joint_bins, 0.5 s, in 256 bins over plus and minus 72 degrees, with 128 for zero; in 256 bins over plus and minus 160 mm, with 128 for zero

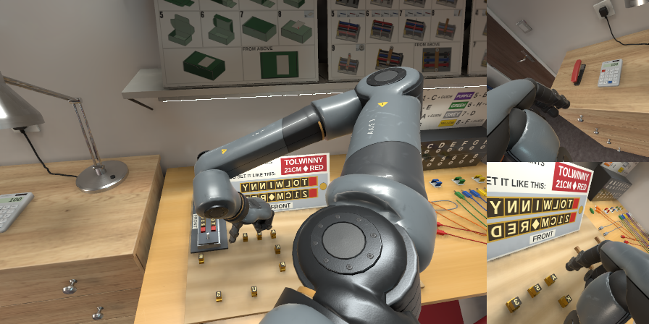R joints 69 102 -87 133 -107 99 -23, 316 -360 995, 0 0 -100, -33 -94 0, 71, tips 17 -13 122, 29 105 124, 6 44 75, -13 40 66. L joints 65 66 -26 116 70 -102 52, 572 211 1301, 0 0 -100, -100 0 0, 96, tips 17 13 122, 29 -106 123, 6 -107 125, -18 -107 121. Torso joints 725. Base. Head -51 38. Camera 108 -64 1493, 50 -62 -61, -78 -63 0

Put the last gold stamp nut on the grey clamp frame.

128 127 128 127 128 129 128 188 128 128 128 128 128 128 128 128 128 128 128 128 128 128 128 127 128 129 127 255 128 128 128 128 128 128 128 128 128 128 128 128 128 98 132 103 128 128
